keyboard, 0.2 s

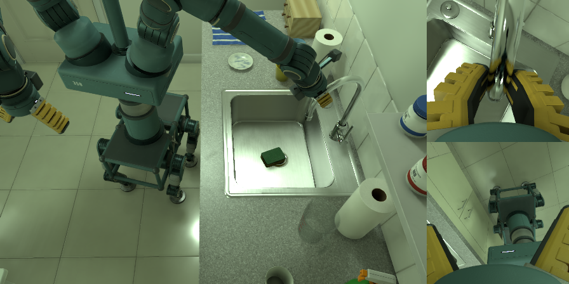R -385 558 436, 0 100 0, -97 0 24, 87. L 305 671 626, 54 82 21, 36 0 -93, 21. Camera 1769, 0 82 57, 100 0 0

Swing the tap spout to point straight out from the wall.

L> a6 w21 e8 x3
